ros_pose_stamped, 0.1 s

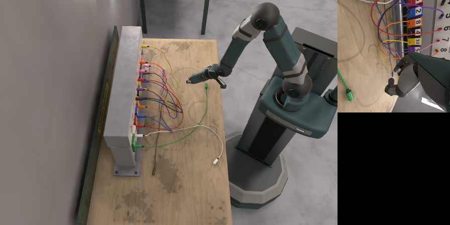R 75 -464 122, -47 -37 -80, 72 -69 -11, 13, tips 18 27 106, 17 67 108, 6 44 74. Base. Camera 987 -36 1340, -45 -30 -84, -55 83 0
pose: {position: {x: 0.0749, y: -0.4636, z: 0.1216}, orientation: {x: 0.865, y: 0.388, z: -0.309, w: 0.077}}
gripper: {position: 0.0134}
thumb: {thumb_x: 0.0175, thumb_y: 0.0270, thumb_z: 0.1065}
index: {index_x: 0.0171, index_y: 0.0673, index_z: 0.1081}
middle: {middle_x: 0.0062, middle_y: 0.0436, middle_z: 0.0742}
base: {forward: 0.0000, left: 0.0000, turn_left: 0.000}

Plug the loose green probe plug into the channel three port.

pose: {position: {x: 0.0368, y: -0.4475, z: 0.0874}, orientation: {x: 0.892, y: 0.327, z: -0.301, w: 0.081}}
gripper: {position: 0.0136}
thumb: {thumb_x: 0.0170, thumb_y: 0.0268, thumb_z: 0.1060}
index: {index_x: 0.0170, index_y: 0.0673, index_z: 0.1081}
middle: {middle_x: 0.0062, middle_y: 0.0436, middle_z: 0.0747}
